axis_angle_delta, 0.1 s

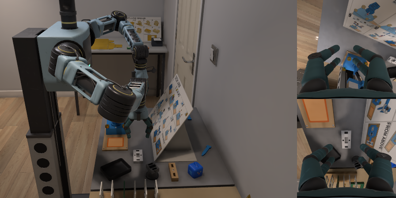R 329 -143 932, 0 0 -100, 100 -1 0, 63, tips 19 -40 131, 19 40 131, -19 39 131, -19 -40 131. L 353 201 975, 0 0 -100, 35 -94 0, 31, tips 18 24 131, 19 -24 131, -19 -24 131, -19 24 131. Base. Camera 293 -1142 1572, 7 90 -43, 100 -7 2

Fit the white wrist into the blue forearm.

right position: -0.2 0.0 -7.2; rotation: 0.33 -0.87 0.37 0.4; gripper: 6.3; thumb: 0.0 0.0 0.0; index: 0.0 0.0 0.0; middle: 0.0 0.0 0.0; ring: 0.0 0.0 0.0
left position: 0.0 0.0 0.0; rotation: 0.07 -0.99 -0.11 0.1; gripper: 3.1; thumb: 0.0 -0.1 0.0; index: 0.0 0.0 0.0; middle: 0.0 0.0 0.0; ring: 0.0 -0.1 0.0
base: 0.0 0.0 0.0
